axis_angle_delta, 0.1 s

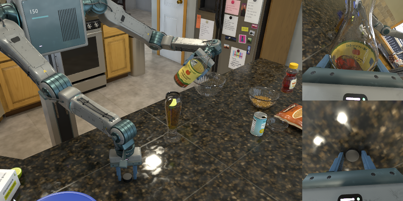R 753 -54 14, 0 0 -100, -53 -85 0, 46. L 548 496 217, 14 -93 -34, -70 -33 64, 88. Camera 1373 -428 771, -67 54 -51, 63 78 -1

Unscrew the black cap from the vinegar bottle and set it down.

right position: -0.1 -0.1 0.0; rotation: 0.88 -0.47 0.09 0.1; gripper: 5.5
left position: -5.5 3.6 -0.4; rotation: -0.53 0.78 0.35 10.1; gripper: 7.8
